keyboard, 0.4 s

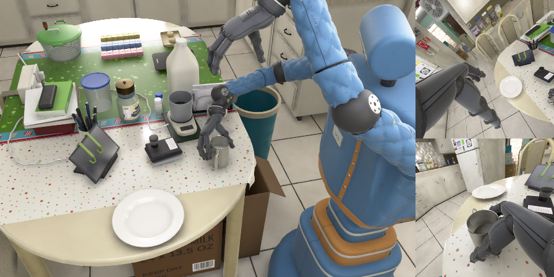R 48 966 1021, 39 71 -59, -83 0 -56, 90, tips 17 -7 123, 28 99 125, 6 100 125, -17 100 121. L 70 456 784, 0 100 0, 98 0 22, 96, tips 17 13 122, 29 -106 123, 6 -107 125, -18 -107 121. Camera 1025, 0 66 75, 100 0 0

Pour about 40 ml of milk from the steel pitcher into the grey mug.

R> x16 thumb 0 4 0 index -1 -5 0 middle 0 -6 0 ring 1 -6 0
